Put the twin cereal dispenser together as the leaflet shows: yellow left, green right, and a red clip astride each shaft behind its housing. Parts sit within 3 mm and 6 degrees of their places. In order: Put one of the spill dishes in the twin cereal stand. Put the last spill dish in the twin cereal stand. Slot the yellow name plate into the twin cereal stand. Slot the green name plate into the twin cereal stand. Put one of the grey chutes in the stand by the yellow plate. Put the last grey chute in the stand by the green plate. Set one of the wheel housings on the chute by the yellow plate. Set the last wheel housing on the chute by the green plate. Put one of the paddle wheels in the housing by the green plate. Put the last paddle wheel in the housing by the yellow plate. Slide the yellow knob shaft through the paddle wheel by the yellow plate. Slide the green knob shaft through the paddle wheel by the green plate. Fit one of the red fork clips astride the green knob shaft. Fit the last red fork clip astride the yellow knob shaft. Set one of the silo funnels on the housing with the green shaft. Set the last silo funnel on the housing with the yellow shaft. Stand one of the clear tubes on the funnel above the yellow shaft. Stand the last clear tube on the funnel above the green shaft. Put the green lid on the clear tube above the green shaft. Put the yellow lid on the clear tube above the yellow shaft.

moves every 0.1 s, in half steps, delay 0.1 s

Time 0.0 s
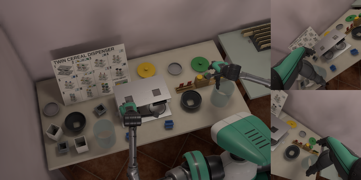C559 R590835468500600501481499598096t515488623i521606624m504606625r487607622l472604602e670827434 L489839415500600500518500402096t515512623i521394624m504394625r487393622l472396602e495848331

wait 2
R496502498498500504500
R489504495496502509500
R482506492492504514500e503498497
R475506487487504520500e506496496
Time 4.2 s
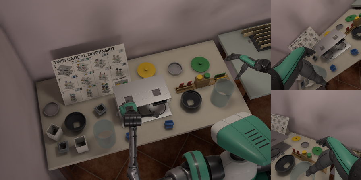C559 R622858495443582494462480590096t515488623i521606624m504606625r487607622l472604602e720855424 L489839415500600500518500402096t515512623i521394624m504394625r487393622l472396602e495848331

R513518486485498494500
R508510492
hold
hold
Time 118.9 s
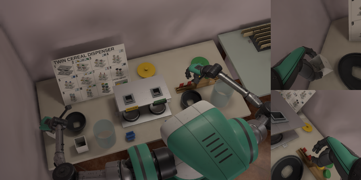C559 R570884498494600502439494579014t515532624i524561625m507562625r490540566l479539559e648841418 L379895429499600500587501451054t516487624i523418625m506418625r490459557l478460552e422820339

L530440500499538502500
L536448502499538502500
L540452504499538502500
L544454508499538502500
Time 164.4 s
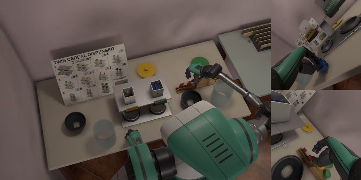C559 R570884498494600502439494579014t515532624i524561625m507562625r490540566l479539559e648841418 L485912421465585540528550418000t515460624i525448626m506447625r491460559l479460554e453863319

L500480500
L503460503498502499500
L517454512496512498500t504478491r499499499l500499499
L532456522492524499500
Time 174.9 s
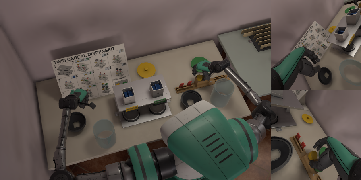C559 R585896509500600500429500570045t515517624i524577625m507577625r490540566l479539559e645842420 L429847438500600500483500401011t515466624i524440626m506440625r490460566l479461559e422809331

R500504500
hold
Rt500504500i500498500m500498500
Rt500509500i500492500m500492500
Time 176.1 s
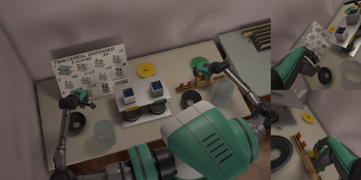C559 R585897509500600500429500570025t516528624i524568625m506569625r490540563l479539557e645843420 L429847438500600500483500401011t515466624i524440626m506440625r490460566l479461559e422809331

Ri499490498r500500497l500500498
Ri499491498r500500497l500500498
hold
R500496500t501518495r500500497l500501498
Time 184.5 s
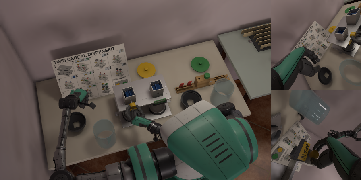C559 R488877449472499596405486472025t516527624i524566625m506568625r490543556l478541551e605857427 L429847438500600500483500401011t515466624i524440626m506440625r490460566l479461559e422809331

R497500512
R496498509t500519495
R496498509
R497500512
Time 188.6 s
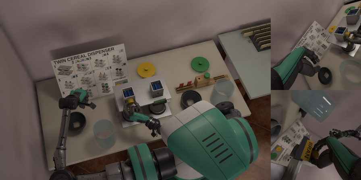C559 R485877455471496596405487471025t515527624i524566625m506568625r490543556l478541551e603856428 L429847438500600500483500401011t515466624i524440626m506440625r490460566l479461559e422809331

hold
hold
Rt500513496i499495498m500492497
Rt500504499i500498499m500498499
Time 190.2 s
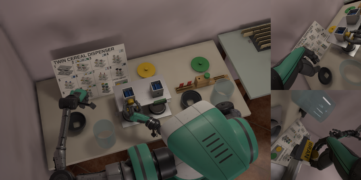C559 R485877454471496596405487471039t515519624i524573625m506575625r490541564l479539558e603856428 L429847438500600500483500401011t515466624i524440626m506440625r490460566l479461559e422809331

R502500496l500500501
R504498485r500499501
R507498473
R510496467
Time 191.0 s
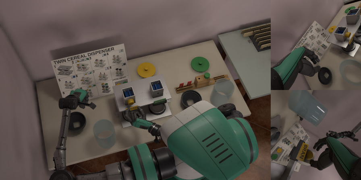C559 R490876444472499596405486472040t515519624i524574625m506575625r490540566l478539559e606858426 L429847438500600500483500401011t515466624i524440626m506440625r490460566l479461559e422809331

R568476479471512496500
R576478496468516497500
R577482509467516497500i500500501e556480500
R577488522467516497500e559472504
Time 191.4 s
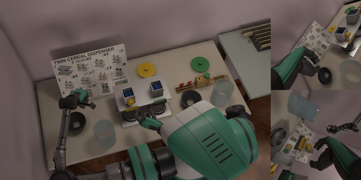C559 R505873441481520596403484484046t515516624i523577625m506577625r490540566l478539559e616858424 L429847438500600500483500401011t515466624i524440626m506440625r490460566l479461559e422809331

R576490531467518497500e560468502
R576494537467518497500
R577496544467518497500
R577502548468518497500
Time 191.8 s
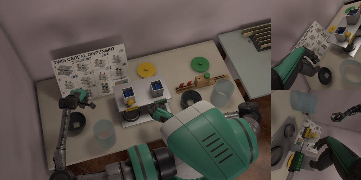C559 R522872448493544589401484500046t515516624i523577626m506578625r490540566l478539559e630851425 L429847438500600500483500401011t515466624i524440626m506440625r490460566l479461559e422809331

R576504550468518499500
R577504555468518499500
R578506557467518501500e559438488
R579508560466518503500
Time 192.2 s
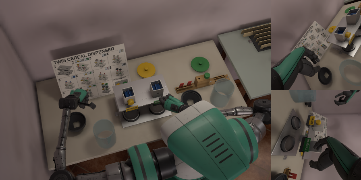C559 R539874459504564577402487516046t515516624i523577626m506578625r490540566l478539559e644841423 L429847438500600500483500401011t515466624i524440626m506440625r490460566l479461559e422809331

R580508563468518504500
R579508564469520506500
R579510564468520508500
R580510567468520508500
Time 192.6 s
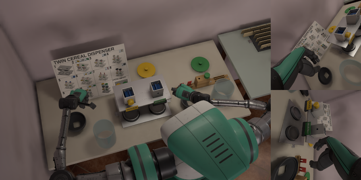C559 R556876471511581558406489533046t515516624i523577626m506578625r490540566l478539559e655829418 L429847438500600500483500401011t515466624i524440626m506440625r490460566l479461559e422809331

R578510571470520509500
R576510572469520511500
R576510572471520512500
R575508574471520512500
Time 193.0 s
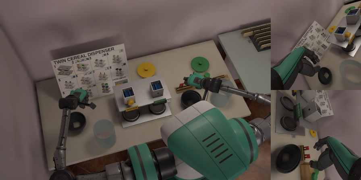C559 R573879486511593536413492548046t515516624i523577626m506578625r490540566l478539559e660822414 L429847438500600500483500401011t515466624i524440626m506440625r490460566l479461559e422809331

R572508575471520512500
R567508577470520513500
R564512575472520514500
R558518573475518513500
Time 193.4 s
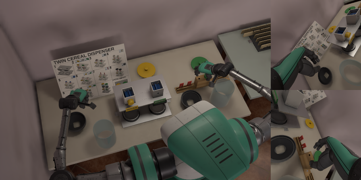C559 R588881501506599514421496562046t515516624i523577626m506578625r490540566l478539559e659821416 L429847438500600500483500401011t515466624i524440626m506440625r490460566l479461559e422809331

R549524563478516510500e469512532
R531530539487510505500
R515530520495506502500
R506520507
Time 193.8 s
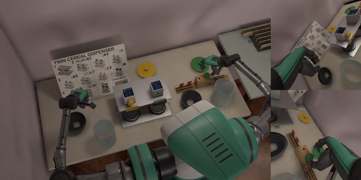C559 R596887512500600500428500569046t515516624i523577626m506578625r490540566l478539559e653824423 L429847438500600500483500401011t515466624i524440626m506440625r490460566l479461559e422809331

R504506502500502500500
hold
hold
R500514500
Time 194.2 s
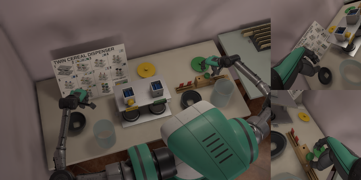C559 R597888513500600500429500570046t515516624i523577626m506578625r490540566l478539559e652825423 L429847438500600500483500401011t515466624i524440626m506440625r490460566l479461559e422809331

R503528499500498500500
R503532499
R500528500
R500524500
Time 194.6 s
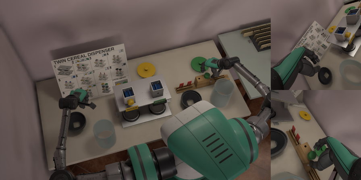C559 R597894513500600499428500569046t515516624i523577626m506578625r490540566l478539559e651827423 L429847438500600500483500401011t515466624i524440626m506440625r490460566l479461559e422809331

R501520498
hold
R500502500
Rt500503500i500496500m500497500
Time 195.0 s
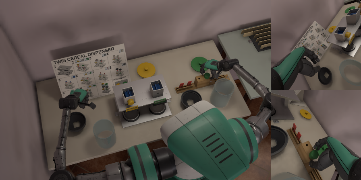C559 R597897512500600499428500569046t515516624i523577626m506578625r490540566l478539559e650828424 L429847438500600500483500401011t515466624i524440626m506440625r490460566l479461559e422809331

Rt500508500i500491500m500492500
Rt500512500i500487500m500488500
Rt500511500i500493500m500488500
Rt500505500i500493499m500495500
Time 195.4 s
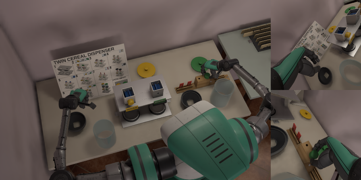C559 R597897513500600500428500569028t515524625i524568626m506568625r490540566l478539559e650828424 L429847438500600500483500401011t515466624i524440626m506440625r490460566l479461559e422809331

Rt500505499m500499499
Rt501516495i499490497m500494496r500501498l501500498
Rt503526491i498487496m499489495r500500497
Rl501500497
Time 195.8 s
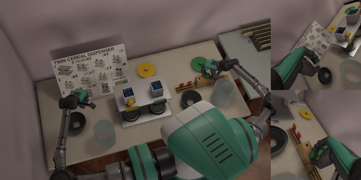C559 R597897512500600500428500569026t515525624i524566626m507567625r490540565l479539558e650828424 L429847438500600500483500401011t515466624i524440626m506440625r490460566l479461559e422809331

Rt502519495i498490497m500492497r500500497
Rt502518495m500492497r500500497l500500498
Rl500500498
Rr500500497l500500498
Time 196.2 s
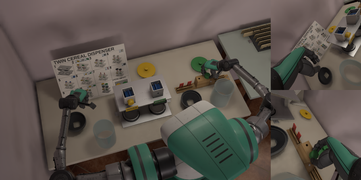C559 R597897512500600500428500569025t515526624i524566626m506567625r491540561l479539555e650828424 L429847438500600500483500401011t515466624i524440626m506440625r490460566l479461559e422809331

R500496500
R500480500i499489497r499501497l500501498
R500462500
R500450500
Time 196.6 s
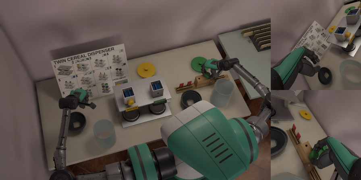C559 R597895513500600500428500569025t515526624i524566626m506567625r490540558l479540553e650828423 L429847438500600500483500401011t515466624i524440626m506440625r490460566l479461559e422809331

R500446500r500501499l500501498
R500444500
R500446500
R498446499r500501499
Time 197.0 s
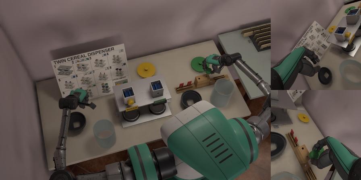C559 R597883513500600500428500569025t515526624i524566626m506567625r490541557l478541551e652824423 L429847438500600500483500401011t515466624i524440626m506440625r490460566l479461559e422809331

R498444495503498499500
R491450476509492493500
R481460459517488490500
R473476447523484486500t502520494i498488496r500501500
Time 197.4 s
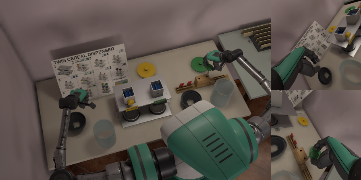C559 R596873510503600505425499567025t515526624i524566626m506567625r490542556l478541551e655821421 L429847438500600500483500401011t515466624i524440626m506440625r490460566l479461559e422809331

R469490441526482485500t502522493i498487496m500490497
R464500441528480486500t503525491i497486495m500489496
R460504446527480488500t503527491i497485495m500488496
R459504450529480488500t503526491
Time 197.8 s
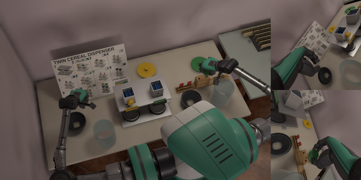C559 R589870498511596526417495556025t515526624i524566626m506567625r490543556l478541551e661817413 L429847438500600500483500401011t515466624i524440626m506440625r490460566l479461559e422809331

R458504451529480488500
R456508451529480488500
R455508452530480491500
R455508452532480492500
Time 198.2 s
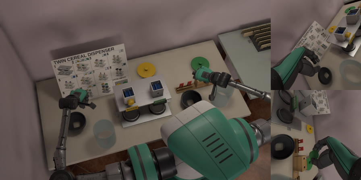C559 R580872489514587548409492541025t515526624i524566626m506567625r490543556l478541551e664817410 L429847438500600500483500401011t515466624i524440626m506440625r490460566l479461559e422809331

R455510452532480492500
R456510451531480494500
R456512451531480494500e497514501
R454512450533482495500e496518505
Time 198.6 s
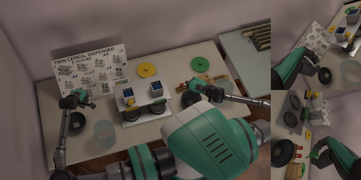C559 R570873479510572568404489525025t515526624i524566626m506567625r490543556l478541551e664819408 L429847438500600500483500401011t515466624i524440626m506440625r490460566l479461559e422809331

R455510448534482497500
R454510445534482497500
R456514444534482497500
R455512444535482500500
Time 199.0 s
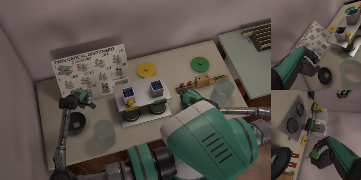C559 R560875468501553585401487509025t515526624i524566626m506567625r490543556l478541551e663824409 L429847438500600500483500401011t515466624i524440626m506440625r490460566l479461559e422809331

R453510443534480502500
R451506442534482502500
R448504439533482503500
R444502439533482503500
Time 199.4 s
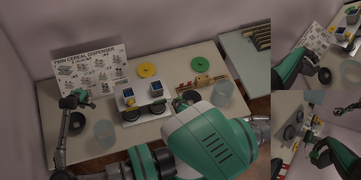C559 R549877456489531594401486493025t515526624i524566626m506567625r490543556l478541551e660834408 L429847438500600500483500401011t515466624i524440626m506440625r490460566l479461559e422809331

R442500442533482505500
R443496451532482507500e465546507
R444498463528484506500
R455502489518490503500
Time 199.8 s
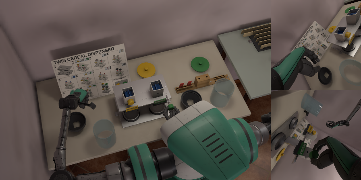C559 R536876444476508597404486477025t515526624i524566626m506567625r490543556l478541551e653845408 L429847438500600500483500401011t515466624i524440626m506440625r490460566l479461559e422809331

R467506510510494502500
R484502513
R496500505502498501500
hold
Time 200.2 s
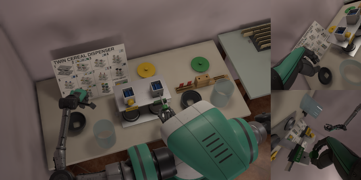C559 R530876445472500596405486472025t515526624i524566626m506567625r490543556l478541551e648850410 L429847438500600500483500401011t515466624i524440626m506440625r490460566l479461559e422809331

hold
R500500500
R497502503
R493502506
R492502508500502500500
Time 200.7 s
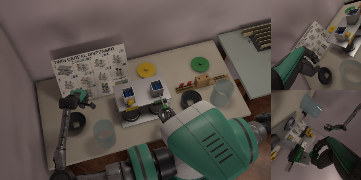C559 R530876445472500596405486472025t515526624i524566626m506567625r490543556l478541551e647851410 L429847438500600500483500401011t515466624i524440626m506440625r490460566l479461559e422809331

R492502508
R494502508
R494500508502500501500
R495500511
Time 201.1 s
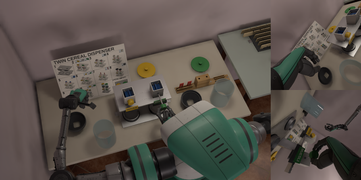C559 R529877447473500596405486473025t515526624i524566626m506567625r490543556l478541551e646852411 L429847438500600500483500401011t515466624i524440626m506440625r490460566l479461559e422809331

R497500512
R499498513
R500498511
R501498507
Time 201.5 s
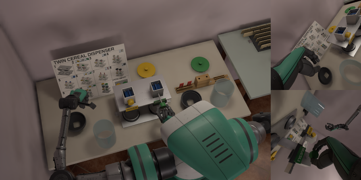C559 R528877449472499596405486473025t515526624i524566626m506567625r490543556l478541551e645852412 L429847438500600500483500401011t515466624i524440626m506440625r490460566l479461559e422809331

R502500505
R499500502
R497500501
R495498502
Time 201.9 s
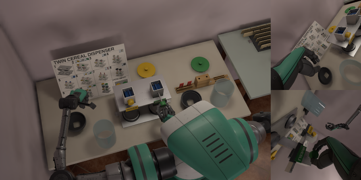C559 R528877450473499596405486473025t515526624i524566626m506567625r490543556l478541551e645852412 L429847438500600500483500401011t515466624i524440626m506440625r490460566l479461559e422809331

R495498502
R497500501
R503500503
R505500504
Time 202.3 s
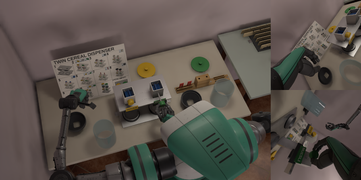C559 R527877451473499596405486473025t515526624i524566626m506567625r490543556l478541551e644852412 L429847438500600500483500401011t515466624i524440626m506440625r490460566l479461559e422809331

R505500504
R500500504
R497498503
R493498501
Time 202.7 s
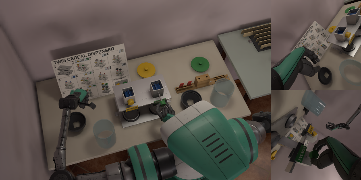C559 R528877452472499596405486473025t515526624i524566626m506567625r490543556l478541551e645852412 L429847438500600500483500401011t515466624i524440626m506440625r490460566l479461559e422809331

R495500502
hold
R503498503
R505498504
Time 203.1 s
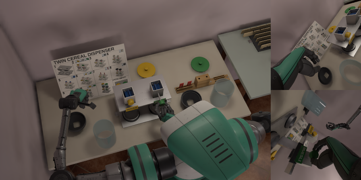C559 R527877452473499596405486473025t515526624i524566626m506567625r490543556l478541551e644852413 L429847438500600500483500401011t515466624i524440626m506440625r490460566l479461559e422809331

R504500506
R501500507
R498498510
R497498512
